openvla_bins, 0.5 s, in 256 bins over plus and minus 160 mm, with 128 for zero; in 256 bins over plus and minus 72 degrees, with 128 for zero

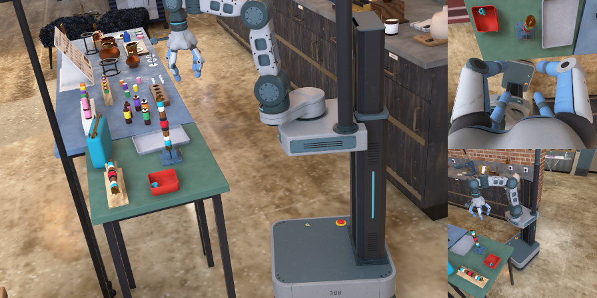R -136 -281 1950, 11 87 48, 56 -45 69, 80, tips 0 -49 158, 49 0 157, 0 49 157, -49 0 157. Base. Camera 1013, -12 -87 -47

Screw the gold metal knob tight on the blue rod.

129 128 127 128 128 128 127 128 128 128 128 128 128 128 128 128 128 128 128 128 128 128
